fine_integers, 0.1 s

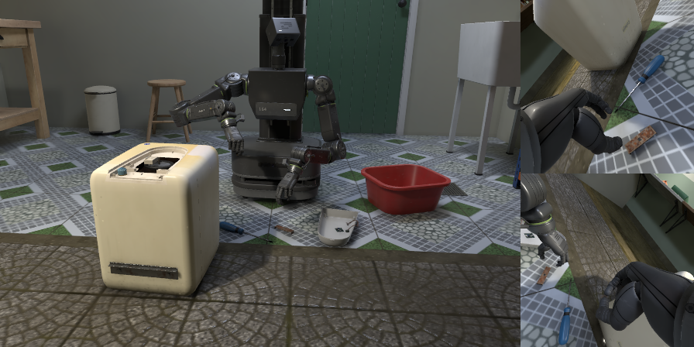R 501 -109 325, 0 0 -100, 81 59 0, 1, tips 15 28 91, 15 46 92, 6 38 54, -9 36 48, -18 35 43. L 488 80 139, -1 0 -100, -86 50 1, 40, tips 12 -13 104, 20 -66 105, 5 -65 105, -8 -34 55, -18 -33 50. Base. Camera 2065 216 779, -94 -14 -31, -15 99 0
50052,-10927,32525,-14218,-27978,21,129,1539,2810,9055,1542,4636,9232,576,3762,5442,-880,3577,4839,-1819,3467,4344,48808,8011,13926,15620,-27211,-71,3980,1217,-1316,10409,1956,-6612,10538,542,-6499,10483,-836,-3365,5524,-1822,-3284,5018,0,0,0

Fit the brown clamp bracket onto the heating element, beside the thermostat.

50040,-10934,32553,-14221,-27982,22,30,1535,3282,8839,1616,4142,8982,576,3766,5437,-848,3552,4833,-1792,3470,4336,48813,8009,13358,15619,-27214,-66,4017,1227,-1286,10412,1952,-6610,10540,539,-6516,10487,-840,-3373,5456,-1790,-3280,4942,0,0,0
